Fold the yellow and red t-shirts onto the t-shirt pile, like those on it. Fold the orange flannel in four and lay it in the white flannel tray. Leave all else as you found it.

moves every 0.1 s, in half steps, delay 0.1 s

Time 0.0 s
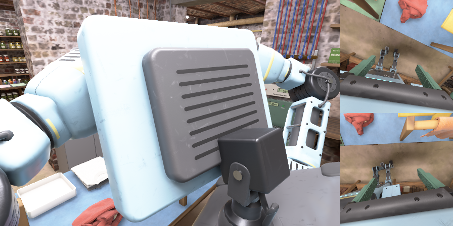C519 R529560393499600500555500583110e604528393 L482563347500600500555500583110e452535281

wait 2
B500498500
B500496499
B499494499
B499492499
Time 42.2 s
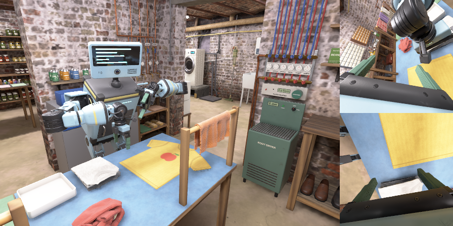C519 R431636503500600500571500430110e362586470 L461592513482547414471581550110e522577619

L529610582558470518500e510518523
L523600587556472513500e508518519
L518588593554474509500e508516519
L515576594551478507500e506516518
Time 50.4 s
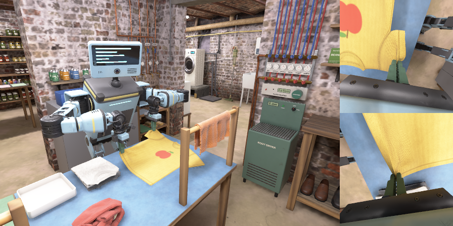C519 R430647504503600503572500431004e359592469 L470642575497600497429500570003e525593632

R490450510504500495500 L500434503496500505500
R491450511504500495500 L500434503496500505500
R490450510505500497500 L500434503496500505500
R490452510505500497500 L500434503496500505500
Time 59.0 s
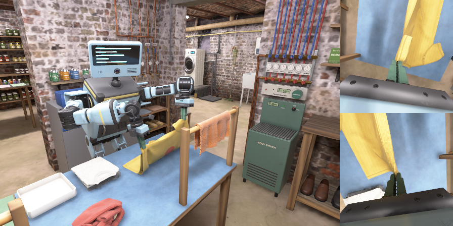C519 R466625471519598502571488430004e380583474 L521607530499598482429512569003e520574614

R530540472494500498500 L530540472499500494500
R530542472493500499500 L528540474499500494500
R530542472493502499500 L528540474498498493500
R531544474493502499500 L528542474499498492500
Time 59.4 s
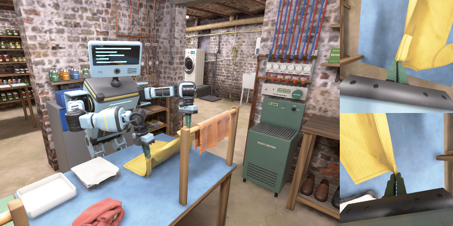C519 R474636464519598497571485431004e388589477 L528617523503598481429515569003e519580608

R530544472493500499500 L527540473502500491500
R528544474492500501500 L527540473502500491500
R528544474490502500500 L527540473500500490500
R530542475489502501500 L527540476500498490500
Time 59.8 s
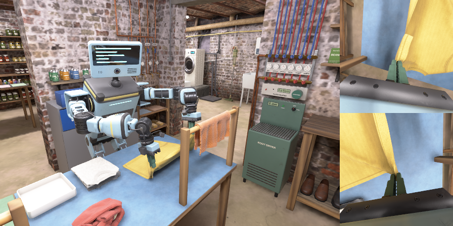C519 R480646458518598492570481431004e396593482 L534626517509598482430519569003e516583602

R528542474489500501500 L526538477502498488500
R523534480490500500500 L521530481502500491500
R516526487493502499500 L513522487501500493500
R508514493 L508510493
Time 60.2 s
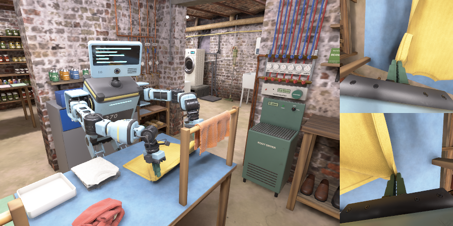C519 R485654453518597485570477432004e403597487 L539634512516597483431523568003e513586597

R502502497497500500500
hold
hold
R500500500
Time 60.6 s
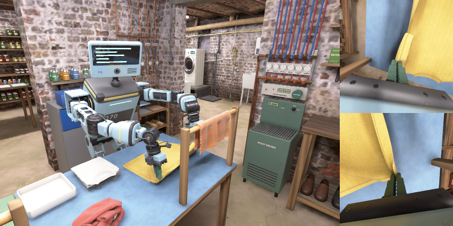C519 R486655453517597483570476432004e404597488 L539635512517597483431524568003e513587596

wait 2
L499500502
R496500502500498500500 L491500505500498500500
R491502505498496499500 L480502512498494499500
R485502506496492499500e472494478 L468502521497492498500
R481502508496490499500 L460504527496492499500
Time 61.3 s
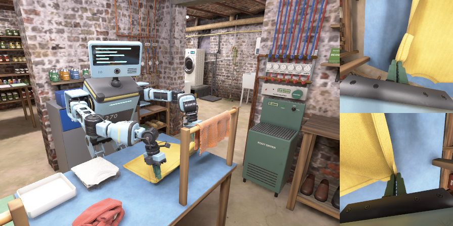C519 R485655453518597483571475434004e402597486 L536635514518597483429525566003e515587598

R481502511496490499500 L458506531496492502500e519494538
R484504510497492500500 L456508529496492502500e515494535
R484504510 L458512528497494500500
R484506510500498500500 L459520529
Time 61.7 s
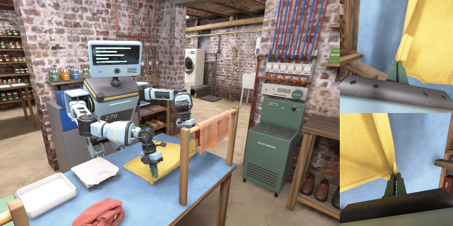C519 R481656455519596481575473440004e396596482 L527637520520596481425527561003e519586607

R488506508 L461522530
R489506507 L464526530
R491506508 L465530528
R490506510 L468532528
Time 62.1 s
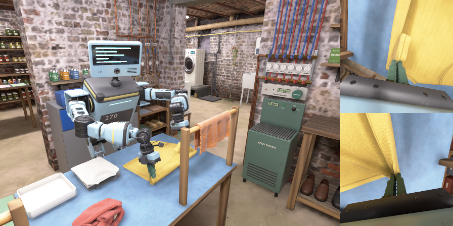C519 R478657457520596481575473440004e392596480 L518642527520596481425527560003e521589613

R488506508 L470534525
R489508507 L471538523
R491510508 L471540520
R491512508 L474542520e502512507
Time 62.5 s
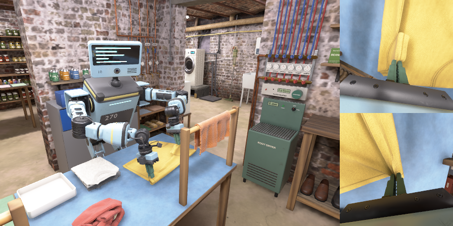C519 R476659460520596481575473440004e389597478 L511651533520596481425527560003e522594617

R492514507 L479544517
R493516505 L483546515
R495514503 L488538508
R498512503 L493528505
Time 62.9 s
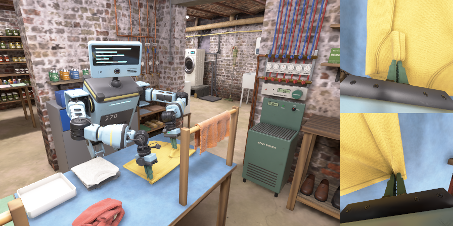C519 R474662461520596481575473440004e387599477 L507661536520596481425527560003e523597618

R499508502 L496514502
hold
R500500500
hold
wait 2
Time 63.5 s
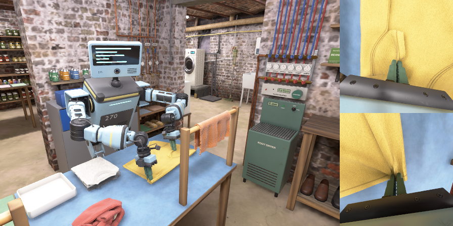C519 R474663461520596481575473440004e387600477 L507662536519596481425527560003e523598618

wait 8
R493500505 L493500505
R487500510 L490500510
R489500507 L492500507
hold
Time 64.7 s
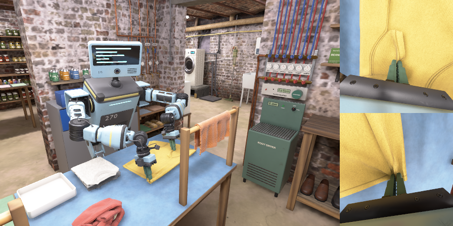C519 R472663462520596481575473440004e385600476 L505662538520596481425527560003e523598619

hold
hold
R498500503500500500510 L498500503500500500510
R495498503500500500518 L495500503500500500519
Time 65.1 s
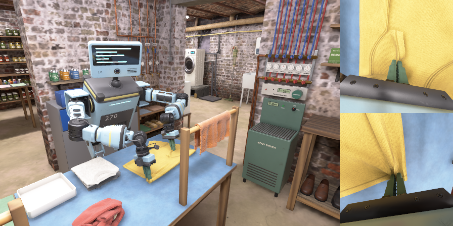C519 R472663462520596481575473440004e385600476 L505662538519596481425527560003e523598619

R491498505 L492498507
R488498508500500500515 L490496510500500500516
R488496508e489490494 L490496510
R488496508500500500508 L488498508500500500508
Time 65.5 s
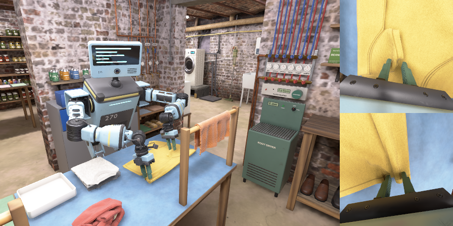C519 R470663464520596481575473440036e383599476 L503662539519596481425527560036e523598620

R491498508 L491498508
R493500505 L493498505
hold
R499500502
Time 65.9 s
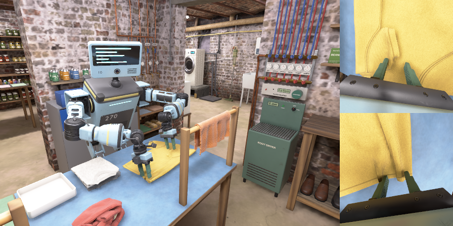C519 R469662465520596481575473440044e381598475 L501661541520596481425527560044e523598620

hold
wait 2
R497486500502500501500 L496486502502500501500
R493468505 L493472505
R486452512503500502500 L486456512503500502500e502472501
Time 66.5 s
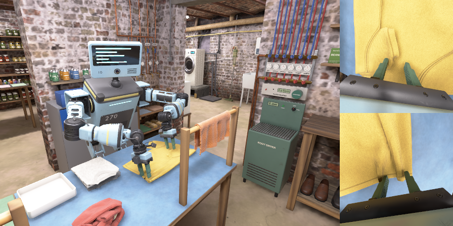C519 R468661465519596482576473440044e381598474 L501660541519596481425526560044e523598620

R478446518503500505500 L477448520505500504500e502468504
R466450527508500509500 L466450527508500509500e502472504
R455460534511500512497 L457460532513500513500
R450468537511498512500 L452468538511500512500
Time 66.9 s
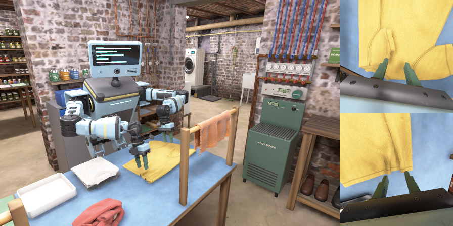C519 R463650470516598485576478439044e378592473 L496650545516598485424522561044e524592621

R450472537510500510500 L448472540510500510497
R449476541510500510500e477482494 L446476542508500509500
R449476541508500509500e474480495 L448476540507500508500
R448480540507500508500 L446478542507500508500
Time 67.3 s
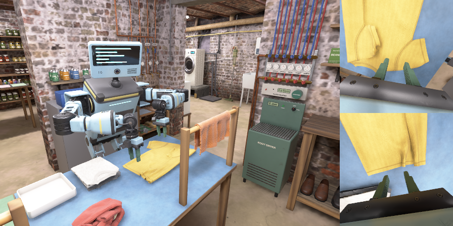C519 R452644478508599493578489438041e371589471 L485644554508599492423511563041e524589622

R448480540507500508497 L446480542508500509500
R449480539507500508500 L448480540508500506500
R452482538507500508500 L449482539506500505500e499484494
R460486532506500505500 L457484532505500507500
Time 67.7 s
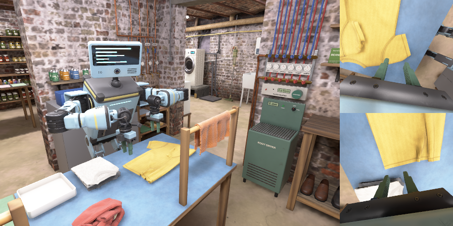C519 R441639487503600497578496438038e364586470 L473639563503600498422504563041e524587621

R471488523503500502500 L470488522
R486494512 L486494512503500502500
R496498502502500501500
R500500500 L500500500
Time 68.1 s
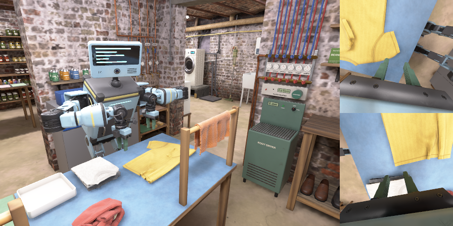C519 R434636492501600500578499438038e361586470 L466636569500600500422500563041e523585620

hold
R502502501 L500502500
R503512500 L501512498
R506524499 L501524496500500500497
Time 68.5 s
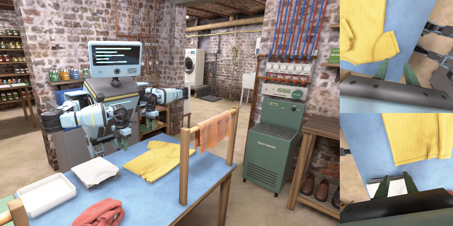C519 R434637493500600500578500438038e361586470 L466636568500600500422500563041e523586620

R510536500 L502538491
R514546501500500500497e514514501 L505546491500500500497
R514552501500502500500 L505550491
R513552500 L505550491500500500497
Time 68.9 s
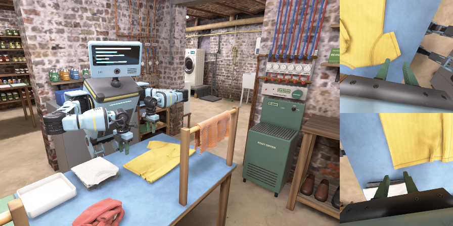C519 R437645493500600500578500438035e364590470 L467645567500600501422499563036e523591619

R510552500 L503552492
R510550500500500500497 L502552494498502499500e497522495
R507552501 L501552496
R504550501 L501550498
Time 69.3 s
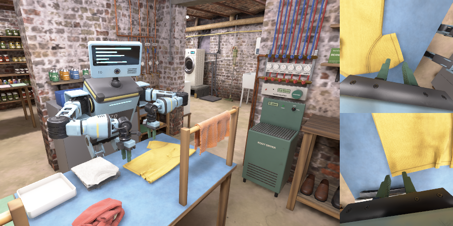C519 R439655493500600501578501437032e365594470 L467655565500600501423500563033e523596618

R502540501 L500540500
R500528500 L500528500
R500516500 L500514500
L499504502500500500497
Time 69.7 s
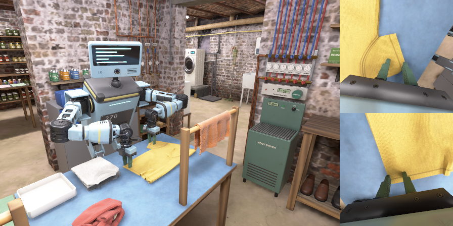C519 R439665493500600500578501437032e366599471 L468664565500600500423500563033e522601618

hold
hold
hold
hold
R498504499500500500494 L501504498500500500496
